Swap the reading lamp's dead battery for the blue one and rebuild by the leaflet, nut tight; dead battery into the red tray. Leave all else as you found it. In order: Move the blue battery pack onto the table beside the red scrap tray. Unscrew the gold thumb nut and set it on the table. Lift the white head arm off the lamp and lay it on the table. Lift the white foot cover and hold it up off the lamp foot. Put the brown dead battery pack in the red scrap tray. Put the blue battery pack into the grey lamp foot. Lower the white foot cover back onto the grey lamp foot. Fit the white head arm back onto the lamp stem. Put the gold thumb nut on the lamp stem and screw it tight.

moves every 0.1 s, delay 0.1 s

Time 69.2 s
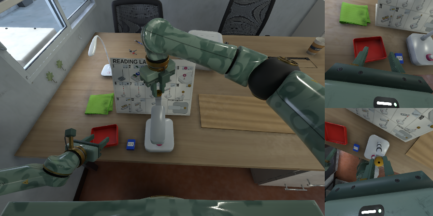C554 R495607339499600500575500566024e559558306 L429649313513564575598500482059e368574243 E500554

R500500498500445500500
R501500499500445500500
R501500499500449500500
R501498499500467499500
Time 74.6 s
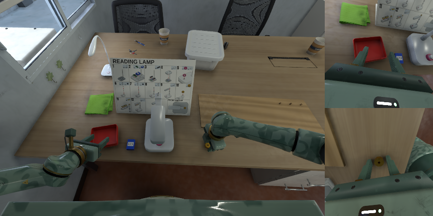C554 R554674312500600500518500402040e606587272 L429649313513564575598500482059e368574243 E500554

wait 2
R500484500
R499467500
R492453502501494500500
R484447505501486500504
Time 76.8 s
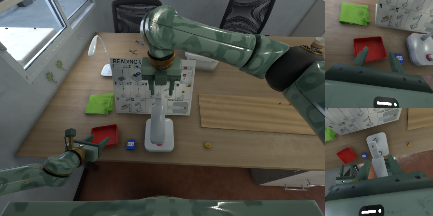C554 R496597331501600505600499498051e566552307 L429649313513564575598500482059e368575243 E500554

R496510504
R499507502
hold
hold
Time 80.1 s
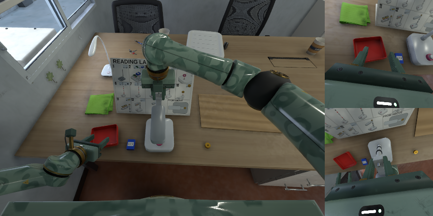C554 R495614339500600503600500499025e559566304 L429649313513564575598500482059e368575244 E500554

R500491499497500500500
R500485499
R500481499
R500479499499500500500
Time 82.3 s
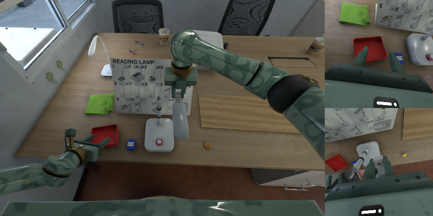C554 R516619342500600499600500500025e575569301 L429649313513564575598500482059e368575243 E500554

R515554502
R512558502
R510561502
R509561502
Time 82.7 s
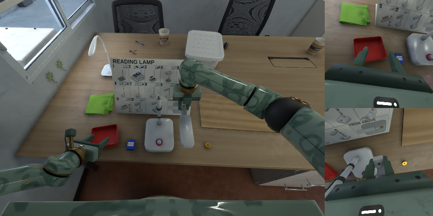C554 R523642343500600499600500500025e576581295 L429649313513564575598500482059e368575243 E500554

R506555501
R504546500
R502532500
R500520500
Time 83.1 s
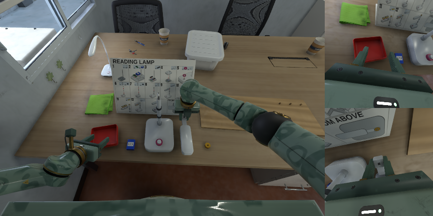C554 R527665344500600499600500500025e570589291 L429649313513564575598500482059e368575243 E500554

R499512500
R499507500
hold
hold
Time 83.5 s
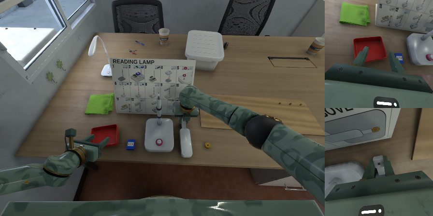C554 R527672344500600500600500500025e567591290 L429649313513564575598500482059e368575243 E500554

hold
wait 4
R499500499
R499502499
R500504499
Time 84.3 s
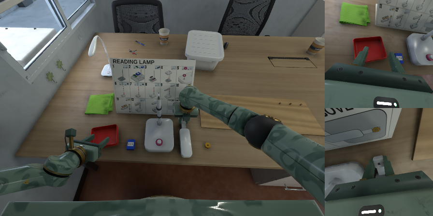C554 R526672344500600500600500500025e566591290 L429649313513564575598500482059e368575243 E500554

R501505500
R501506500
R500505500
R500505499
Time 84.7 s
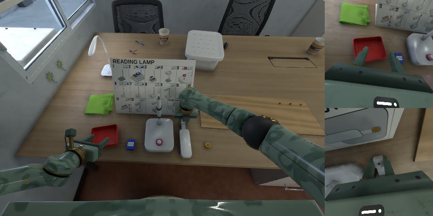C554 R526674344500600500600500500025e565591290 L429649313513564575598500482059e368575243 E500554

R500499499
hold
hold
hold
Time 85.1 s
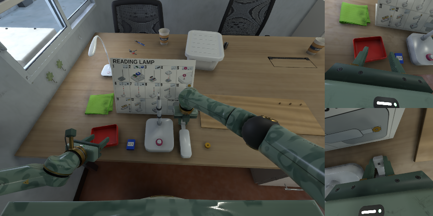C554 R526674344500600500600500500025e565591289 L429649313513564575598500482059e368575243 E500554

hold
hold
R500500500500500500515
hold
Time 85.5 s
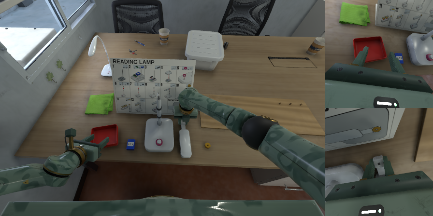C554 R526674344500600500600500500025e565591289 L429649313513564575598500482059e368575243 E500554

hold
hold
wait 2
R500484499
R501470496501500500503
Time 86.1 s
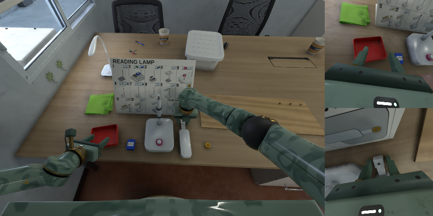C554 R526674344500600500600500500040e564591290 L429649313513564575598500482059e368575243 E500554

R503467487507500500500
R502473474514500500500
R496482463520500499500
R488489459524500499503
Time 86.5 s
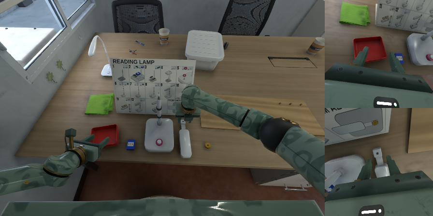C554 R527663339500600510600500500043e579591286 L429649313513564575598500482059e368575243 E500554

R476493470526500500500
R466493486526500501500
R459493498526500500500
R456492504527500500500
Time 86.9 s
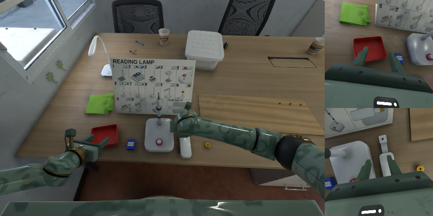C554 R518659328501590544600500499046e584598278 L429649313513564575598500482059e368575244 E500554

R457492506525500500500
R462493506521500500500
R471495505515499500500
R481497504510499500500
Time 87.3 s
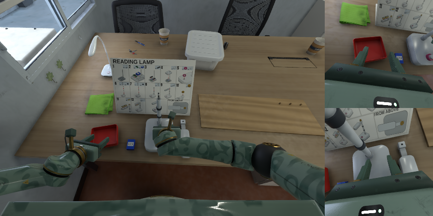C554 R501656330501570572600500499046e570604275 L429649313513564575598500482059e368575244 E500554

R489497502506500500500
R493498501503500501500
hold
R499500501501500500500
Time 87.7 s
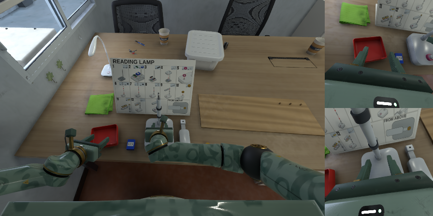C554 R495655331500562578600500499046e564605275 L429649313513564575598500482059e368575244 E500554

hold
hold
hold
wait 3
R500507510
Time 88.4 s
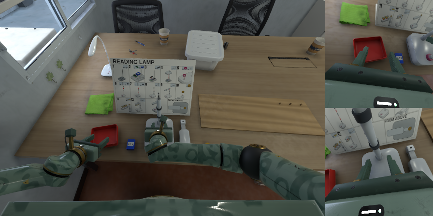C554 R495655331500562579600500499046e564605275 L429649313513564575598500482059e368575244 E500554

R500514520500500500494
R499516522
R500513517
R500508511
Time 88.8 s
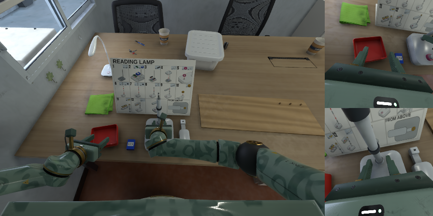C554 R495660338501561579600500499040e561604277 L429649313513564575598500482059e368575243 E500554

R501504506
R500502503
R500500501500500500497
R500499500500500500497
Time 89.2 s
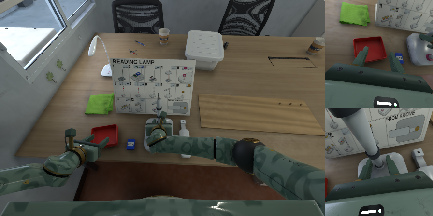C554 R495662341501562579600500499040e559603278 L429649313513564575598500482059e368575244 E500554

R500499499500500500463
hold
hold
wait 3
R500490500
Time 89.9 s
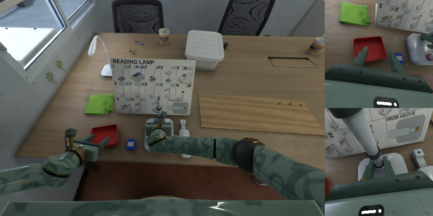C554 R494662341501561579600500499025e559603278 L429649313513564575598500482059e368575243 E500554

R500480499
R500474500500496500500
R500476500500492500500
R499479500500484500500
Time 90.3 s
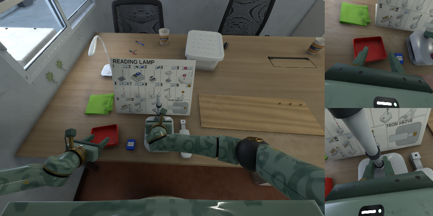C554 R495656341499562579600500501025e562602279 L429649313513564575598500482059e368575243 E500554

R498483500500476500500
R497487499500472500500e536470521
R498489499500471500500
R498492499500471500500
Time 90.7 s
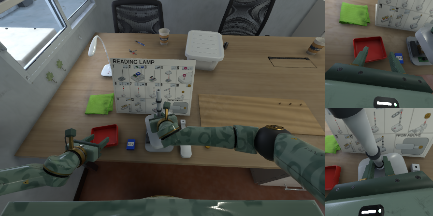C554 R494649341476561575595500531025e575594286 L429649313513564576598500482059e368575243 E500554

R498494499500471500500
R498497498500471500500
R498498498499471500500
R499499499499471500500
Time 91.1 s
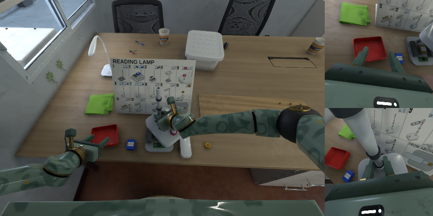C554 R493646340448561560575500566025e585581292 L429649313513564575598500482059e368575243 E500554

R499499499500472500500
R499499498500472500500
R499499498500471499500
R499499498500471499500
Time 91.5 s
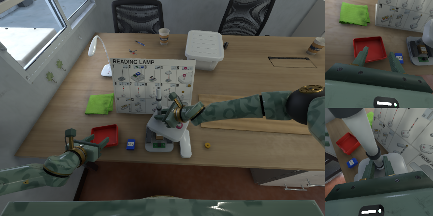C554 R492646339429561534543500590025e585569298 L429649313513564575598500482059e368575243 E500554

R500499498500471499500
R500499499500472500500
R500500499500473500500
R500499499501478500500
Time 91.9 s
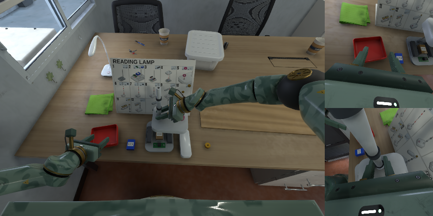C554 R492646338421561502503500600025e576563303 L429649313513564575598500482059e368575244 E500554

R500499499501484499500
R500500500501490499500
R500500500501494500500
hold
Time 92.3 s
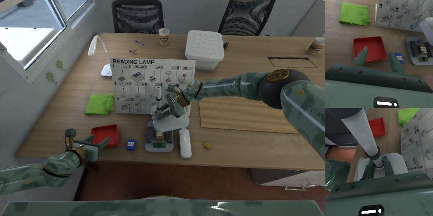C554 R492646338423562482477500597025e567564304 L429649313513564575598500482059e368575244 E500554

R500500501500499500500
hold
hold
L519503500500498500500
